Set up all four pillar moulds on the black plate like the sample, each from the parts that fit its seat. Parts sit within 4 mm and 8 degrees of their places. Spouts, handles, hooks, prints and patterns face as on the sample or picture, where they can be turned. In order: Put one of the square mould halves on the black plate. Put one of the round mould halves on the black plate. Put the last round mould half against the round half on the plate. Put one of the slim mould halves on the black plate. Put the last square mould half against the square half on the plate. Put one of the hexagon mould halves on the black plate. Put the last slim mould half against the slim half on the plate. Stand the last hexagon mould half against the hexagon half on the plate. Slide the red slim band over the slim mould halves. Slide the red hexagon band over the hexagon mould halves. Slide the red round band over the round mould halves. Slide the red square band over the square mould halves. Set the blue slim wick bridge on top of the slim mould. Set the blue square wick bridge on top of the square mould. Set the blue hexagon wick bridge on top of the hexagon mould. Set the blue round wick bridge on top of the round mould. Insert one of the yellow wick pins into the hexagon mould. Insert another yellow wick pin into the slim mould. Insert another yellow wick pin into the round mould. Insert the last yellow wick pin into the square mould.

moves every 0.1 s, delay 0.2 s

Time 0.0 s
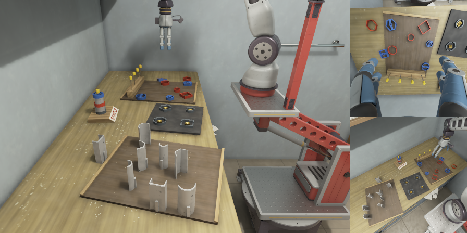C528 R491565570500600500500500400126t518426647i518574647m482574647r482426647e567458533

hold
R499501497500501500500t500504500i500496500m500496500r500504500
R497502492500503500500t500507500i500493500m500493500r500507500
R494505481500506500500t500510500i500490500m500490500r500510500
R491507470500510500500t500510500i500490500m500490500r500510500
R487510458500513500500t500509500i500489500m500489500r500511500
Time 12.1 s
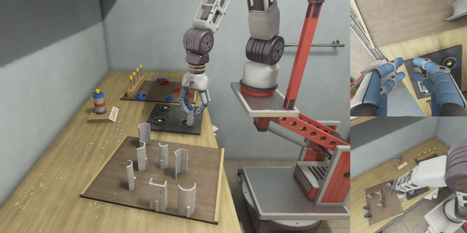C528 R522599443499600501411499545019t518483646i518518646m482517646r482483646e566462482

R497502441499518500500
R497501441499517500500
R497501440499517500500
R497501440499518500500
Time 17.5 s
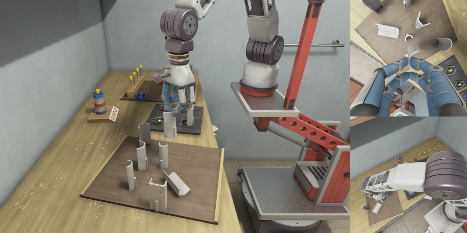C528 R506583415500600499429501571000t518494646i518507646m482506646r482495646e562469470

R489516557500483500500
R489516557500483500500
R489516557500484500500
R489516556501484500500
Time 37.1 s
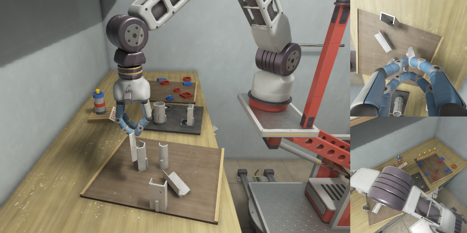C528 R477583390500600499400500492000t518495646i518508646m482504646r482494646e545478436

R522498551500503500500
R523500554500503500500
R524500556501503500500
R524500556501503499500
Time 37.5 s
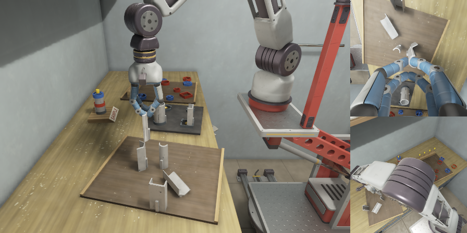C528 R485579408500600499400500496000t518495646i518508646m482504646r482494646e554468447

R524500556501503499500
R524500555500503500500
R524500555500503500500
R524500556500503500500
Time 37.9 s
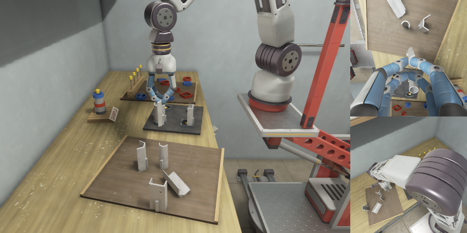C528 R494579431500600499400500500000t518495646i518508646m482504646r482494646e563460459

R524500556501503499500
R524499556501503499500
R523499555501504500500
R524499555501504500500
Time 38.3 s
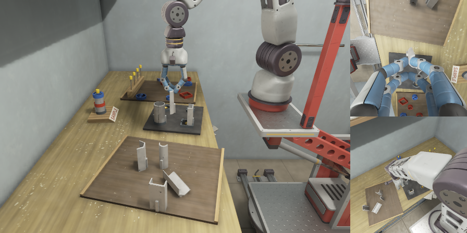C528 R504579453500600499400500505000t518495646i518508646m482504646r482494646e573455469

R524500555501503500500
R523500554501503500500
R521506550
R519515543501502499500
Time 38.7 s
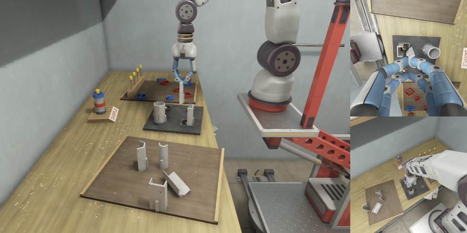C528 R514579475500600499400500509000t518495646i518508646m482504646r482494646e583452476

R516527539501502499500
R516536537500503500500
R515539535500502500500
R513535531501502500500
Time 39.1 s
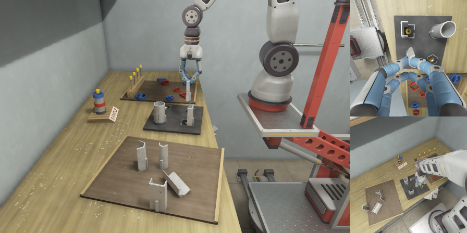C528 R521586493500600499401500513000t518495646i518508646m482504646r482494646e584452481

R510527524
R507517516
R504509508
R501504503
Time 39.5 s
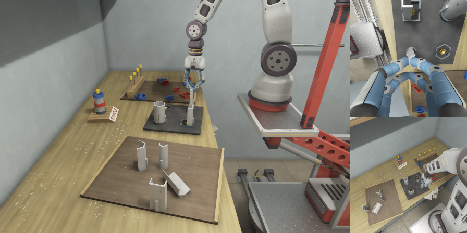C528 R526600504500600499401500515000t518495646i518508646m482504646r482494646e573455488

hold
hold
hold
hold
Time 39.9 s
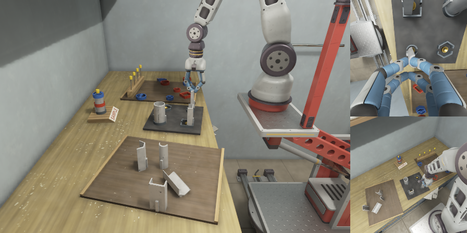C528 R527601506500600500401500515000t518495646i518508646m482504646r482494646e571456489

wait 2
R501500499500503500500
R502502498500508501500
R503504498500509502500
R502505499
R501506500
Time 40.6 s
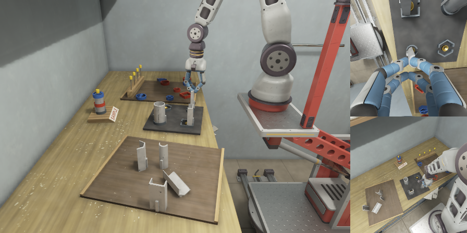C528 R527602505499600500402499522000t518495646i518508646m482504646r482494646e571456489

R500506500
R500506500
R500506500
R500506500
